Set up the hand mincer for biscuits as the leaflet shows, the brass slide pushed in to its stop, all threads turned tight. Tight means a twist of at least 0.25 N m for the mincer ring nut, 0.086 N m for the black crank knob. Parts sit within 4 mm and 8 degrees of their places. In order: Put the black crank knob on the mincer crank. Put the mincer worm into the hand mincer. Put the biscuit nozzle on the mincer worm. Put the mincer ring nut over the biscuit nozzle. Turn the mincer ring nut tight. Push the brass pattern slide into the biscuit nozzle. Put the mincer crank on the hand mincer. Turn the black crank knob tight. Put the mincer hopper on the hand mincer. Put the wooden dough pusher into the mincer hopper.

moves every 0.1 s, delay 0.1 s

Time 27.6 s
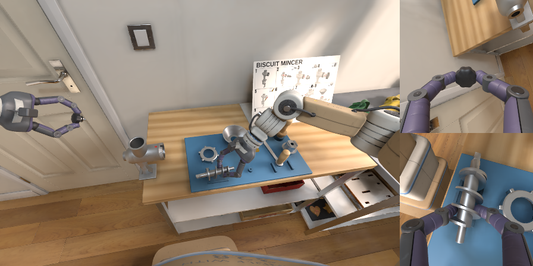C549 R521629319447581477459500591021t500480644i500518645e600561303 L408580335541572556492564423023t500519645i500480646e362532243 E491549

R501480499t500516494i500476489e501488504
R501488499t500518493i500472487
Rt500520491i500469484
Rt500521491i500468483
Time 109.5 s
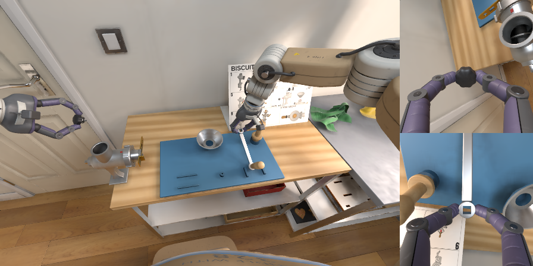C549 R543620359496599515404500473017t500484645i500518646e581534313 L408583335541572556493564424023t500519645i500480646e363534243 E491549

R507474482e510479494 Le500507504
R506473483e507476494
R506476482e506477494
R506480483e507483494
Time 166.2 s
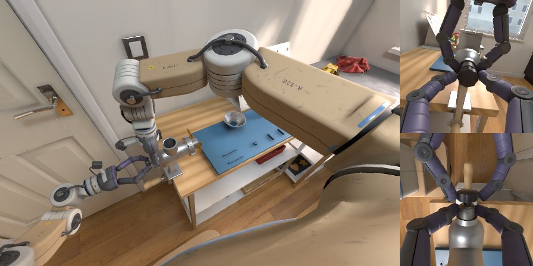C549 R460620323494600496453501588017t500483645i500517645e515533320 L454621320588501548547480414030t500525645i500479646e418589243 E471549

R501498500497500498500
R501498500497500499500
Rt500525487i500467483 Lt500499500
R502498499
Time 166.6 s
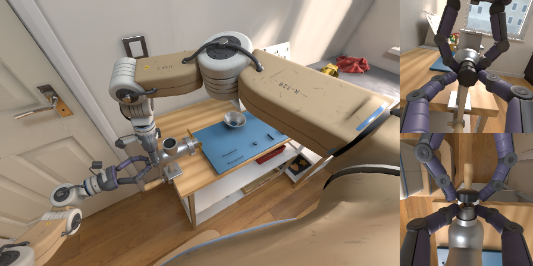C549 R460620323496600491453506588017t500483645i500517645e513533319 L454621321588501548547480414029t500524645i500479646e418589243 E471549

hold
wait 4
R503498499
hold
Lt500499499
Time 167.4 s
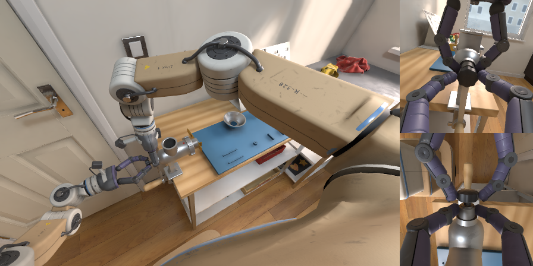C549 R460620323496600491453506588017t500484645i500517645e513533319 L453621321588501548547480414029t500524645i500479646e418589243 E471549

hold
hold
Rt500513495i500482493 Lt500506500i500493500
Rt500499500i500499500 Lt500508501i500492501
Rt500498500i500502500
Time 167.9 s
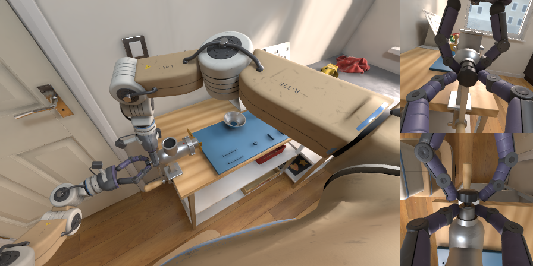C549 R460620323496600491453506588017t500484645i500518646e513533319 L454621321588501548547480414031t500525645i500478646e418589243 E471549

Rt500496500i500504500 Lt500502501
Rt500492500i500507500 Li500498500
Rt500491500i500508500
Rt500494500i500505500 Li500499500
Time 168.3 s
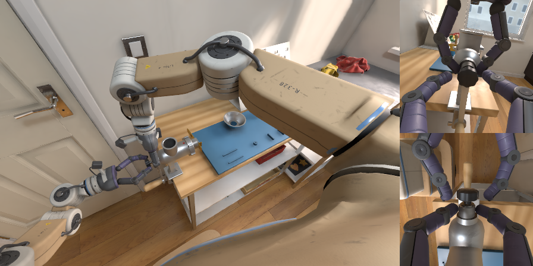C549 R460620323496600491453506588027t500479646i500522646e513533319 L453621320588501548547480414044t500531646i500471646e418589243 E471549

hold
R502492499t500494500i500506500 L495497495
R503480501 L484497489
R509467503500498504500t500504500i500496500 L472497484497499496500t500508500i500492500
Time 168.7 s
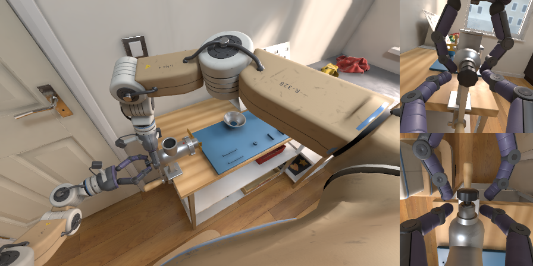C549 R460619323496600491453506588040t500471646i500528646e514533319 L453621320588501548547480414044t500531646i500470646e418589242 E471549

R518457504501495511500t500510500 L463496482493497488500
R528455507503493517500t500502500i500496500 L462493483489496479500
R537457511505493520500t500509497i500484496e582485533 L463490485484495471500
R545466516506494518500t500503500i500496500 L462486484478495467500
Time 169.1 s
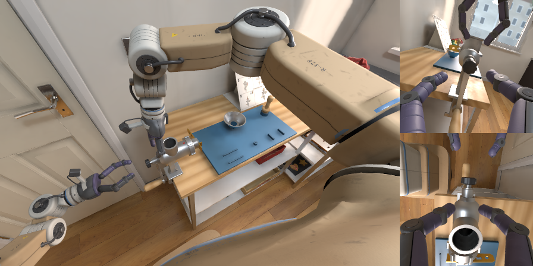C549 R466603326483598493447497585033t500476646i500525646e531525329 L438620314585491551545464418058t500538646i500464646e408589236 E471549

R550476520508496515500t500503501i500498501 L456482482472495467500
R552487523509499511500t500504500i500494499 L451478479469496473500
R551497525509502507500t500500501i500501501 L450474476469496481500
R549506526509504503500i500502501 L453471475470496490500e436448453
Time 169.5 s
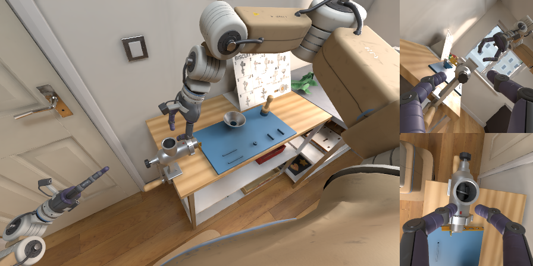C549 R482593333463593501445477581025t500479646i500520646e564524336 L422615309575477562528426438059t500539646i500463646e395589221 E471549

R549512527510505501500 L455470473471495497500
R548516527510505499500 L458469472472494504500
R546519526510505497500 L461469472474492509500
R546522527511506495500e528510489 L462468473476491514500e484453473
